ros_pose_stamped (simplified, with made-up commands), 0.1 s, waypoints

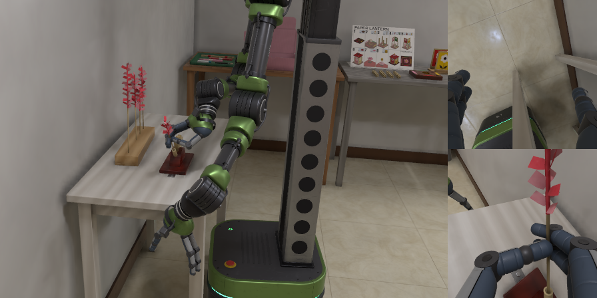R 356 358 839, 69 49 -54, 72 -54 43, 0, tips 0 23 122, 12 19 145, -12 20 146. L 325 621 613, 12 2 -99, 86 -51 9, 126, tips 0 75 145, 12 -74 147, -12 -74 147. Camera 199 1739 1381, 0 -93 -36, -100 -2 4
right_pose: {position: {x: 0.3557, y: 0.3575, z: 0.8388}, orientation: {x: -0.733, y: -0.480, z: -0.482, w: 0.020}}
right_gripper: {position: 0.0000}
right_thumb: {thumb_x: 0.0000, thumb_y: 0.0226, thumb_z: 0.1220}
right_index: {index_x: 0.0115, index_y: 0.0193, index_z: 0.1455}
right_middle: {middle_x: -0.0115, middle_y: 0.0200, middle_z: 0.1455}
left_pose: {position: {x: 0.3247, y: 0.6210, z: 0.6128}, orientation: {x: 0.866, y: 0.497, z: 0.055, w: 0.022}}
left_gripper: {position: 0.1261}
left_thumb: {thumb_x: 0.0000, thumb_y: 0.0752, thumb_z: 0.1454}
left_index: {index_x: 0.0115, index_y: -0.0741, index_z: 0.1465}
left_middle: {middle_x: -0.0115, middle_y: -0.0741, middle_z: 0.1465}

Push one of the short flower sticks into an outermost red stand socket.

right_pose: {position: {x: 0.3561, y: 0.3502, z: 0.8320}, orientation: {x: -0.732, y: -0.482, z: -0.482, w: 0.017}}
right_thumb: {thumb_x: 0.0000, thumb_y: 0.0251, thumb_z: 0.1212}
right_index: {index_x: 0.0115, index_y: 0.0080, index_z: 0.1421}
right_middle: {middle_x: -0.0115, middle_y: 0.0082, middle_z: 0.1418}
left_pose: {position: {x: 0.3243, y: 0.6210, z: 0.6127}, orientation: {x: 0.867, y: 0.495, z: 0.055, w: 0.021}}
